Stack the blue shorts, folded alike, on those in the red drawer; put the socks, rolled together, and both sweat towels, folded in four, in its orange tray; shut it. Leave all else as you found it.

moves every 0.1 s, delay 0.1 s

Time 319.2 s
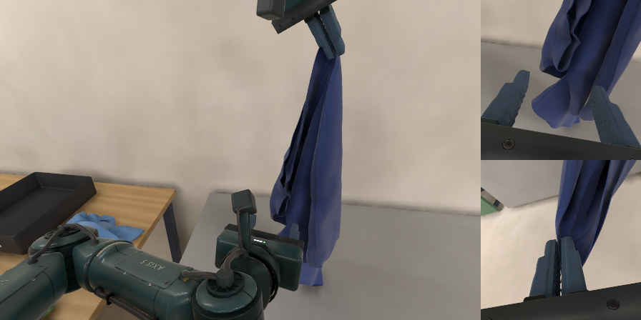C528 R536508352561574528425543549004e542491277 L510576328530534589595500469064e429578310 E509529

hold
hold
hold
hold
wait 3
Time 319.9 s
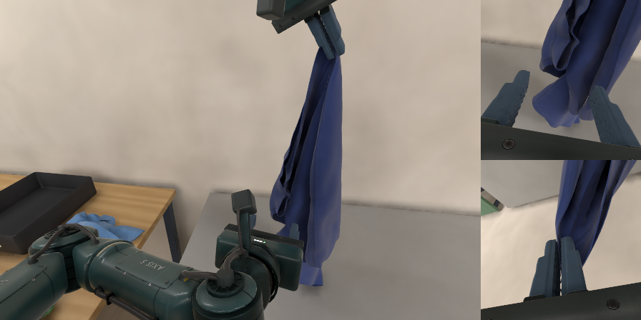C528 R536508352561574528425543549004e542491277 L510576328530534589595500469064e429578310 E509529

hold
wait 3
L503503507501501505474
L507506515503503509500
R500500500 L509506517504504511500
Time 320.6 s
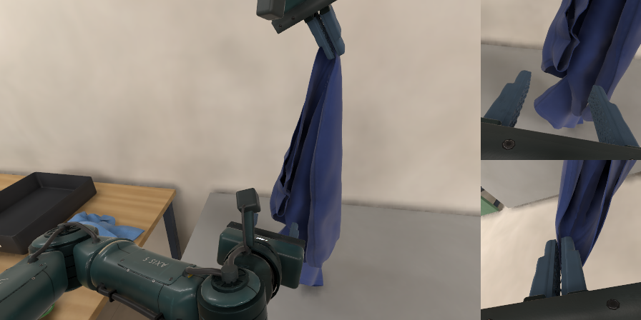C528 R536508352561574528425543549004e542491277 L511577331529534589594507467052e429577311 E509529

L507506516504504511500
L507506515503504509500e498490504
L506506515502503506500e498491503
L506505515501502504500
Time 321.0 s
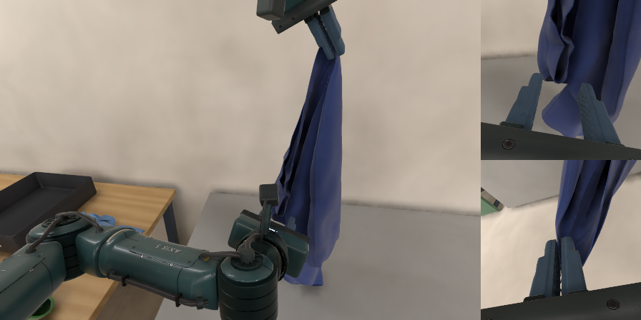C528 R536508352561574528424543549004e542491277 L515580338529534590590522463038e429573312 E509529

L505505514
L505505513500500500500
L505505512
L504504512
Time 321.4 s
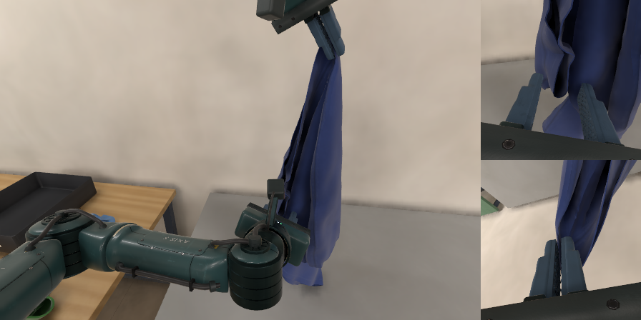C528 R536508352561574528425543549004e542491277 L517582345529534589590523462038e429573312 E509529

L503504511
L502502506
hold
L500500500
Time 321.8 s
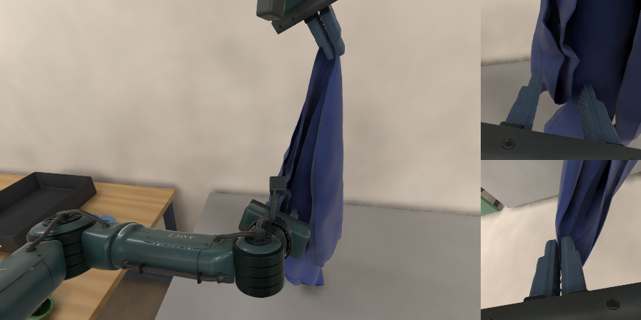C528 R536508352561574528425543549004e542491277 L518583348529534589590523462038e429573312 E509529

hold
hold
hold
hold
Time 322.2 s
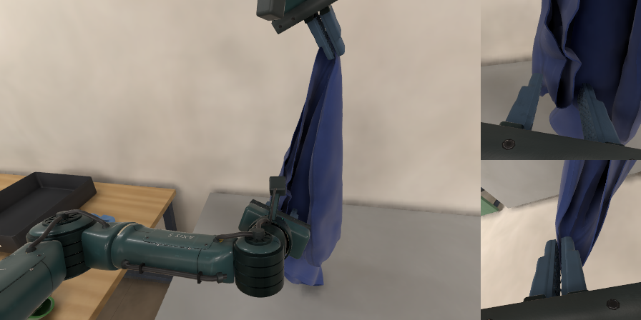C528 R536508352561574528425543549004e542491277 L518584348529534589590523462038e429573312 E509529

hold
hold
hold
hold
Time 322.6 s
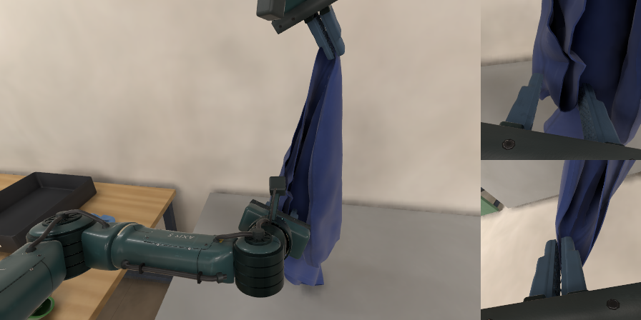C528 R536508352561574528425543549004e542491277 L518584348529534589590523462038e429573312 E509529

L500499500500500500462
hold
hold
hold
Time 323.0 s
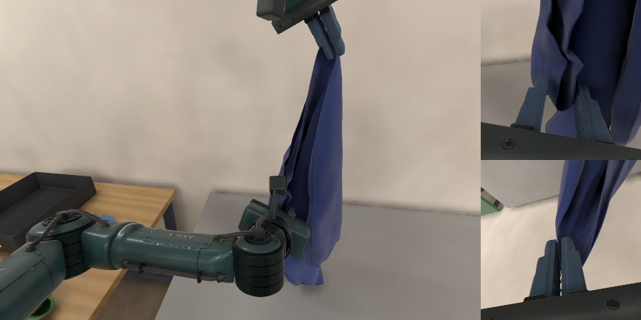C528 R536508352561574528425543549004e542491277 L518583348529534589590523462018e429573312 E509529

hold
hold
hold
hold
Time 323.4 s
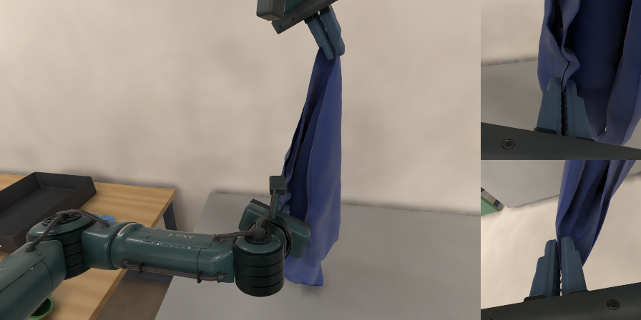C528 R536508352561574528425543549004e542491277 L518583348529534589590523462003e429573312 E509529

hold
hold
hold
hold
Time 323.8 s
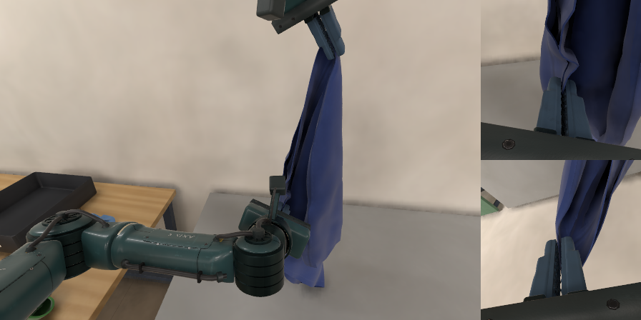C528 R536508352561574528425543549004e542491277 L518583348529534589590523462003e429573312 E509529

hold
hold
hold
hold
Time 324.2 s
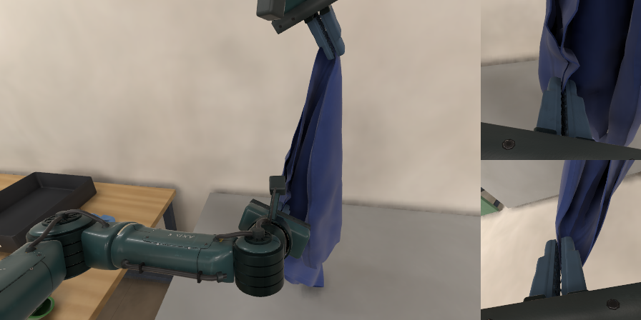C528 R536508352561574528425543549004e542491277 L518583348529534589590523462003e429573312 E509529

hold
hold
hold
hold
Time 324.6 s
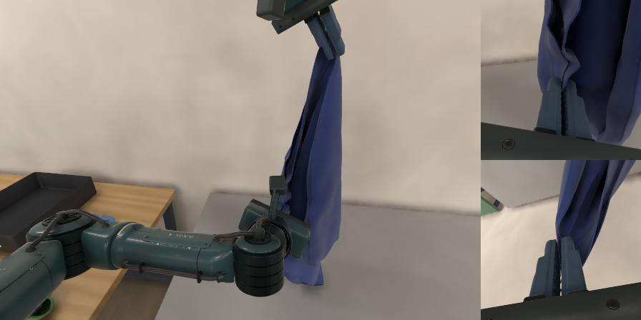C528 R536508352561574528425543549004e542491277 L518583348529534589590523462003e429573312 E509529

hold
hold
hold
hold
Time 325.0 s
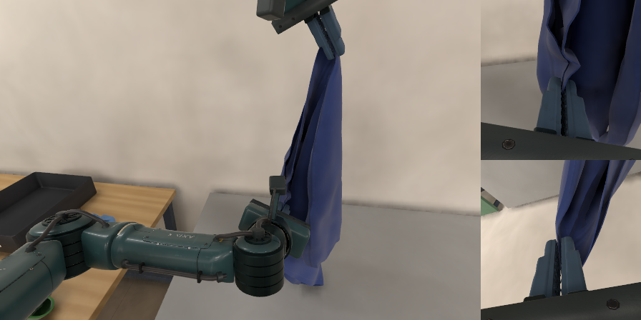C528 R536508352561574528425543549004e542491277 L518583348529534589590523462003e429573312 E509529

hold
hold
hold
hold
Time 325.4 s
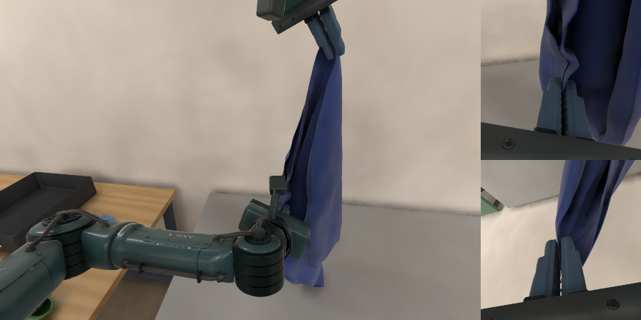C528 R536508352561574528425543549004e542491277 L518583348529534589590523462003e429573312 E509529

hold
hold
hold
hold
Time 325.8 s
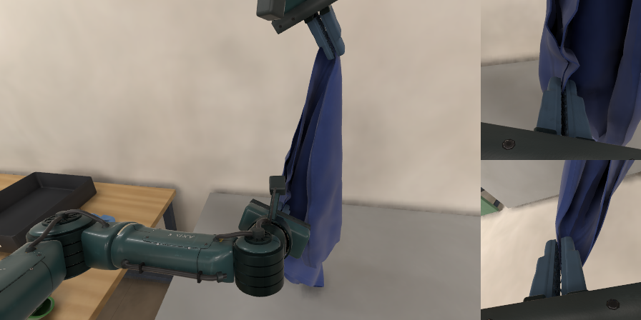C528 R536508352561574528425543549004e542491277 L518583348529534589590523462003e429573312 E509529

hold
hold
hold
hold
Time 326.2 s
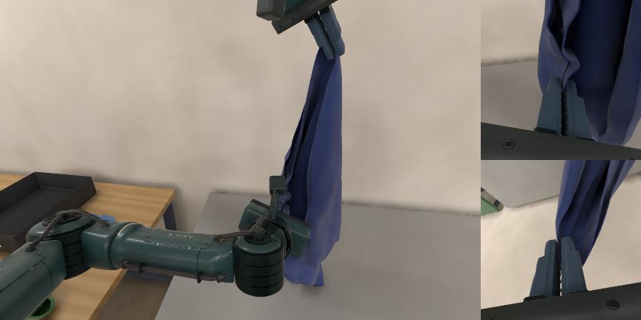C528 R536508352561574528425543549004e542491277 L518583348529534589590523462003e429573312 E509529

hold
hold
hold
R507501503498495499500 L497497505500502503500
R514503507497490497500 L494494511499504507500
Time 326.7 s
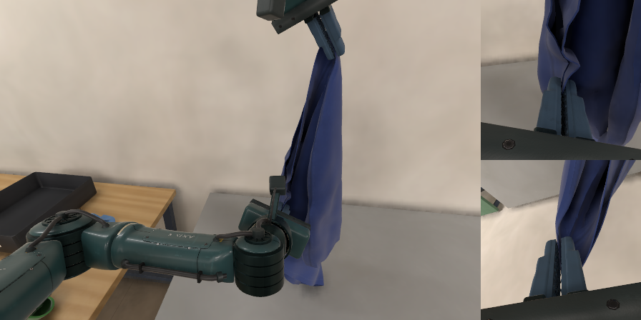C528 R536508352561574529424544548004e543491277 L518583348529534589589523462003e428572312 E509529

R516505509497489497500 L493493514498505508500
R515505509497488497500 L494492514498505508500e489482503
R515504509497488497500 L493492513498505508500e490481503
R515504508497488497500 L494492512499505509500
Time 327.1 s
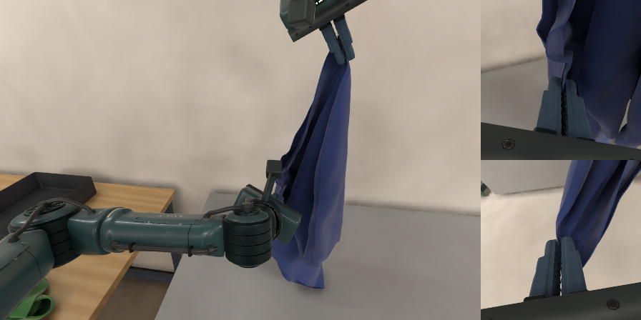C528 R543510356558573536419549532004e552489276 L514580354531541586583533455003e423565313 E509529

R514506508497488497500 L494491513499505509500
R514506509497488497500 L495491514498505508500
R513506509497489497500 L495491513498505508500
R513506509497489497500 L495491513499505508500
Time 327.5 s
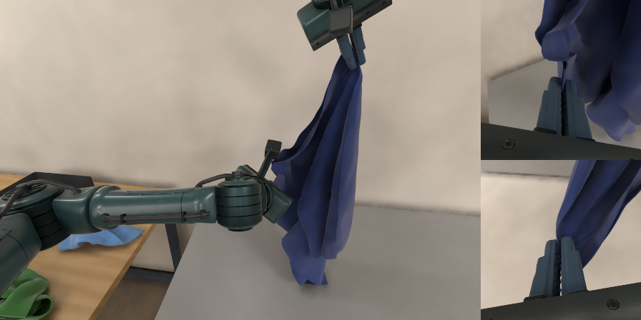C528 R549513360555572542417554514004e561489276 L512576360532547582574541448003e420558314 E509529

R513506509497488497500 L496490513499505508500
R513507508496488497500 L496490513498505508500
R513507508496488497500 L496490513498505508500
R512507509497488497500 L496490513499505508500
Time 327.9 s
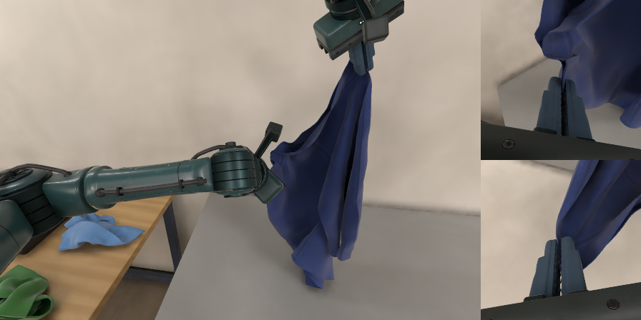C528 R555516364550572548419558496004e568490275 L510572366532553578565548441003e419552315 E509529

R511507509497488497500 L496490513499505508500
R512507509497488497500 L497490513498505509500
R512507509497488498500 L498489512498505509500
R512508509497489498500 L498489512499504508500
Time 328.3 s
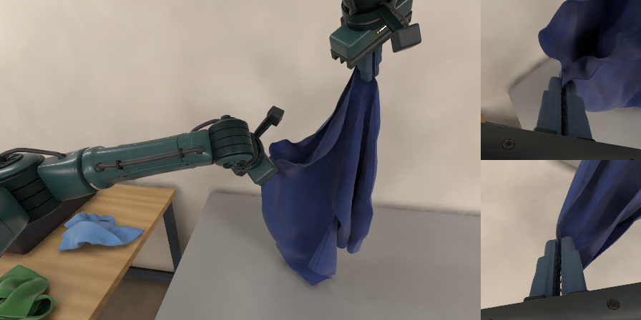C528 R561520368544573553424561478004e575492275 L508568372530560574553554435003e421546315 E509529

R511508509497489497500e510504500 L497490512499504508500
R511507509497488497500 L497490513499505508500
R510507509497488497500 L497489513499505508500
R511508509497488497500 L498488513498505508500
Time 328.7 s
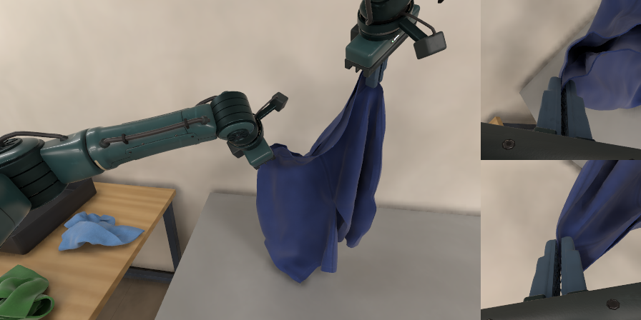C528 R566523373537574556432563462004e580495276 L507563377527565571541559430003e423541316 E509529

R511509509497488497500 L499488513498505508500
R511508509497489497500 L498489513499505508500
R510508509497489497500 L498489512499505508500
R510509509497488497500 L498489513499505508500e514485501
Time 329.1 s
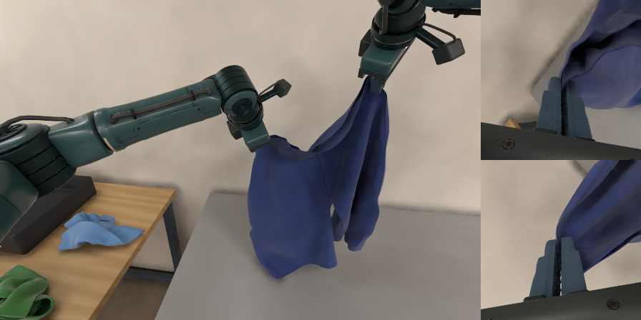C528 R571527377530575558443563448004e584499277 L506558383524570567528561426003e428536316 E509529

R509509509497488497500 L499488512499505508500
R510509509497488497500 L499487512499504508500
R509509509497488497500 L499488512498504509500
R509510509497489497500 L500488513498505509500
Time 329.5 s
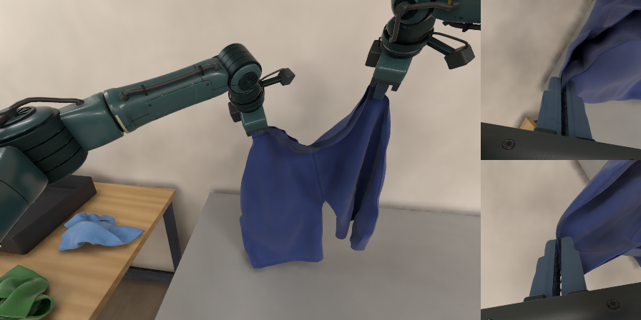C528 R575532381522577559457563435004e588503279 L506553389519575563515561423003e435531316 E509529

R509510509497489497500 L501487513499505508500
R508510509497488497500 L501487513499505508500
R508510509497488497500 L501486513499505508500
R508510509497489497500 L502487512499505508500
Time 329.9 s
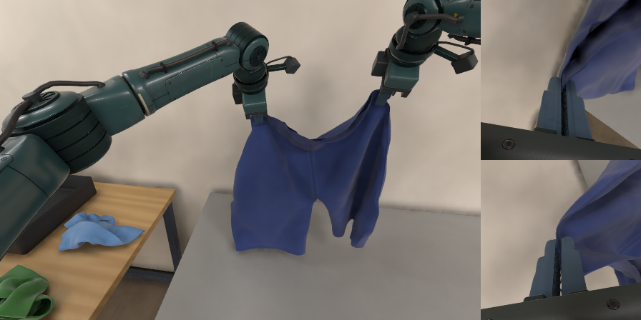C528 R579537385515579559473561425004e589508282 L506547395514579559501560420003e446526315 E509529

R507511510497488497500 L502486513499504508500
R507510509497489497500 L501487512499504508500
R504506505498493498500 L500491507500503505500
hold
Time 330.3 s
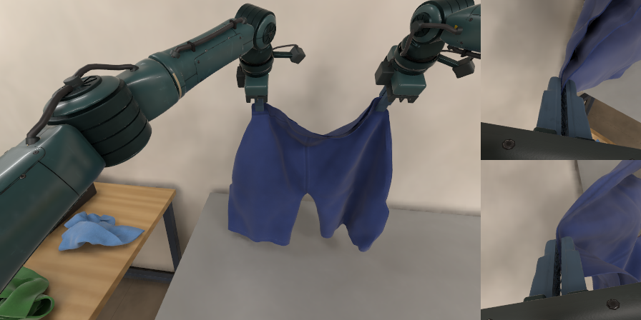C528 R582541389509582557488558419004e587513285 L506542400509582556489557419003e461522311 E509529

R499499499500500500500
hold
hold
R500499500
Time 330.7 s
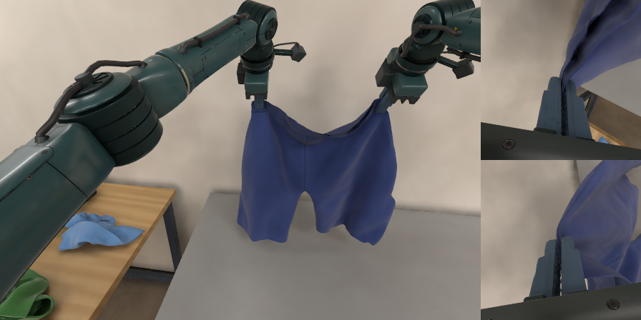C528 R582541389508582557489557419004e588513285 L506541400509582557489557419003e461522311 E509529

hold
hold
hold
hold
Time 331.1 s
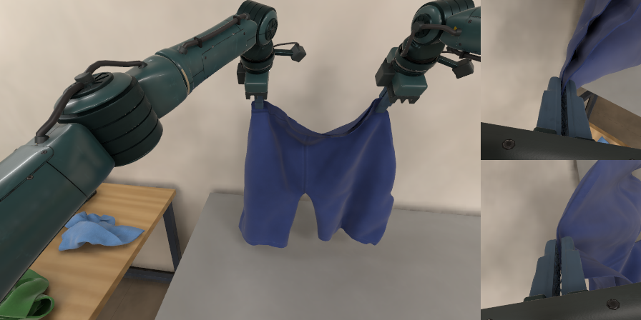C528 R582541389508582557488558419004e587513285 L506542400509582557489557419003e461522311 E509529

hold
hold
hold
hold
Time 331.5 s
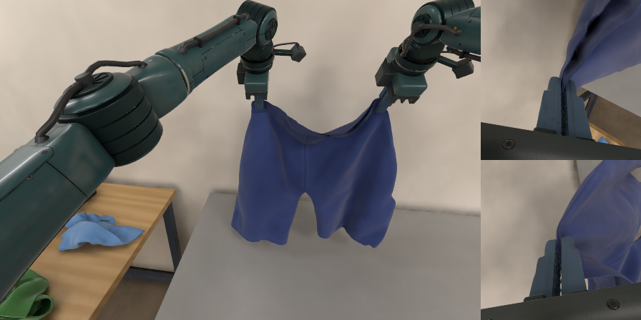C528 R582541389508582557488558419004e587513285 L506542400509582557489557419003e461522311 E509529

hold
hold
hold
hold
